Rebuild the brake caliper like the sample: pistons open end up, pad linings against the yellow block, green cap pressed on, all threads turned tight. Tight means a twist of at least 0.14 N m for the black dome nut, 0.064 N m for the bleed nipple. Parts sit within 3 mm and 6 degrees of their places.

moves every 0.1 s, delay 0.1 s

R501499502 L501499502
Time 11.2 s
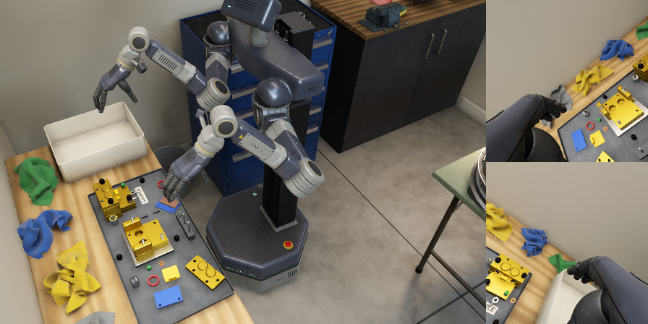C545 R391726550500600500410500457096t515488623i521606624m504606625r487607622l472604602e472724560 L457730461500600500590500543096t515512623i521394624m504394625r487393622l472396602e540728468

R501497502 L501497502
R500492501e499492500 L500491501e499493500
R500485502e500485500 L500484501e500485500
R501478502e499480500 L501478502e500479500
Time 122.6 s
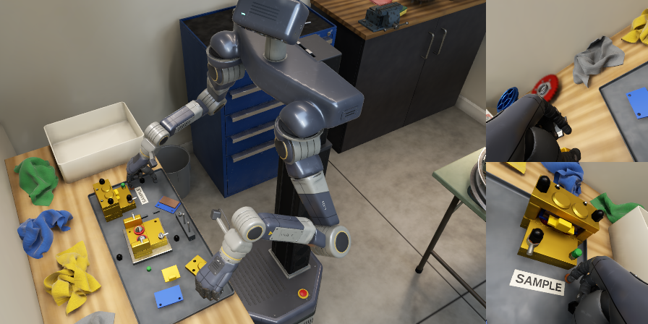C545 R402808536515599502402515486051t515502624i516592626m506544575r490540566l478539560e467762603 L475766400500600500578500562011t515472624i515434626m506457574r490460566l478461560e558758434

hold
Ri500501500
hold
R500498500t500502499i500498498
R500493500t500507495i499490487
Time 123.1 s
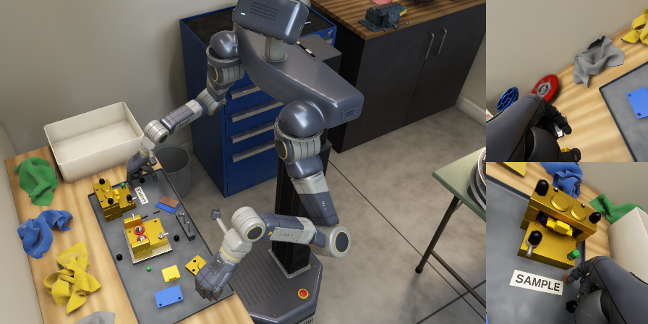C545 R402807537515599502402516486051t515502624i516591626m506544575r490540566l478539560e466761603 L475766400500600500578500562011t515472624i515434626m506457574r490460566l478461560e558758434

R498488500500501501500t500511487i500488482
R492486500499505504500t501511484i501490485
R485488499499508507500t501509487i502491493
R481496498499510509500t501511493i501491499e496504491
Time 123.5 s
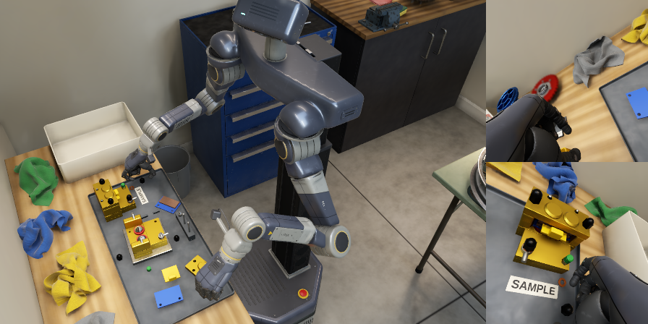C545 R400803536513599501401513489033t516513614i516578609m506544575r490540566l478539560e465762602 L475766400500600500578500562011t515472624i515434626m506457574r490460566l478461560e558758434

R480506498500510509500t499503498i500498499m500500499r500500499
R487511499500507507500t500510497i501492497m500500497r500500497l501500498
R495511500t500502499i500498499m500500499r500500499l501500500
R499507501m500500501r500500501
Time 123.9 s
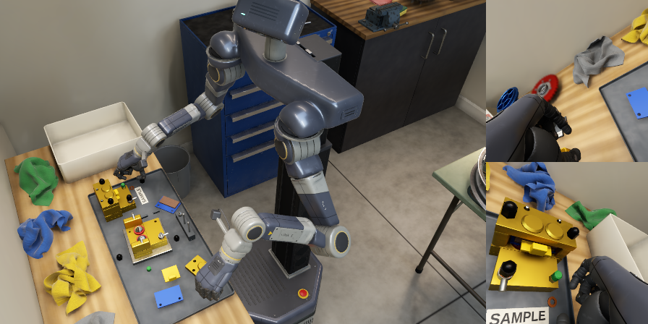C545 R392804535501600500400501502022t516521607i517571607m506544574r490540566l478539559e465764598 L475766400500600500578500562011t515472624i515434626m506457574r490460566l478461560e558758434

Rt501499501l500500501
Rt501502499i501496499m500500501r500501500
Rt501509497i502490496m500500497r500500497l500500498
R500500500500501500500t500502500i500498500m500500499r500500499l500500499
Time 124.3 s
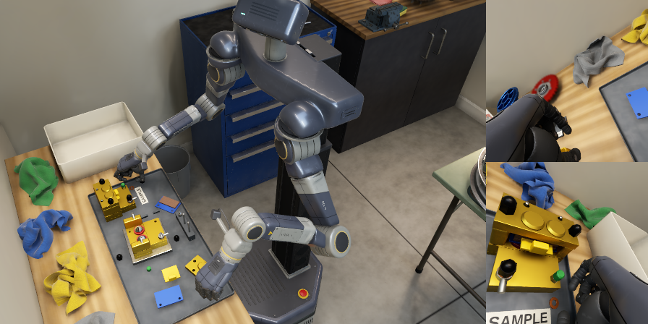C545 R391806535500600500400500502017t517524606i517569607m506543574r490540566l479539560e465764598 L475766401500600500578500562011t515472624i515434626m506457574r490460566l478461560e558758434

R499505500500503500500t500499501i499504502m500500501r500500501l500500501
R498512500500504500500m500500502l500500501
R498517500500503501500
R500518501500502501500
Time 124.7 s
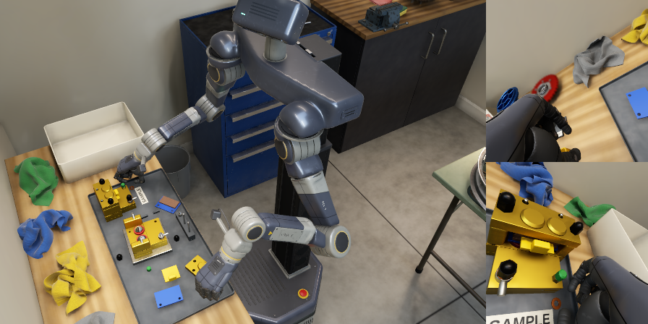C545 R391809535500600500400500506015t517526606i517568607m506543574r490540566l479539560e466765596 L475766400500600500578500562011t515472624i515434626m506457574r490460566l478461560e558758434

R501514501
R500509501
R500504501
hold
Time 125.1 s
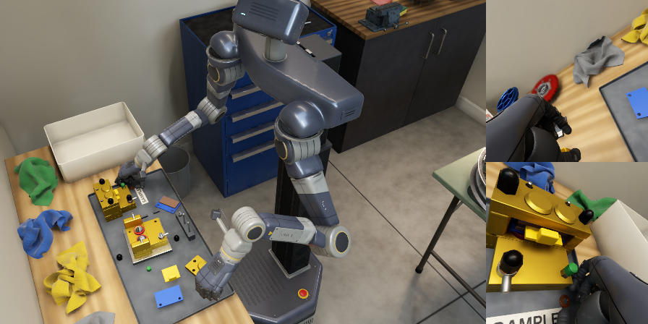C545 R390815535500600500400500508016t517525606i517569608m506543574r490540566l478539560e467766595 L475766400500600500578500562011t515472624i515434626m506457574r490460566l478461560e558758434

hold
Rt500504500i500496500
Rt500505500i500495500
hold
Ri500495500
